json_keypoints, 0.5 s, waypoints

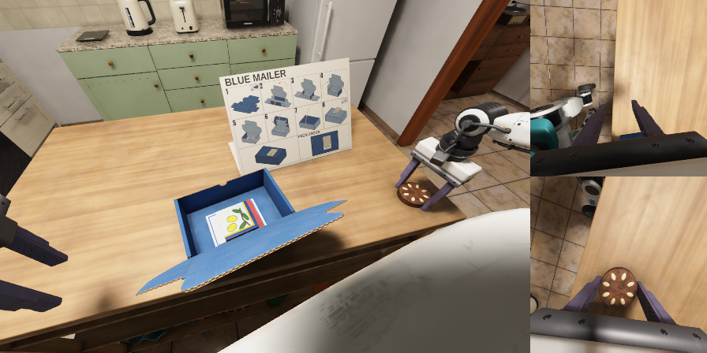R 282 -589 862, 0 0 -100, 100 0 0, 80. L 370 229 1011, 1 0 -100, 100 0 1, 60. Base. Head -26 49. Camera 140 -34 1364, 59 -29 -75, -43 -90 0
{"right": {"points": [281.4, -589.4, 982.4, 231.7, -589.3, 862.4, 331.3, -589.2, 862.4]}, "left": {"points": [369.6, 228.7, 1131.5, 410.3, 228.3, 1011.7, 330.1, 228.7, 1011.3]}, "base": [0.0, 0.0, 0.000], "head": [-0.448, 0.850]}

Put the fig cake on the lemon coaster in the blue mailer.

{"right": {"points": [290.1, -575.1, 1050.4, 242.6, -575.1, 930.3, 338.1, -575.1, 930.5]}}
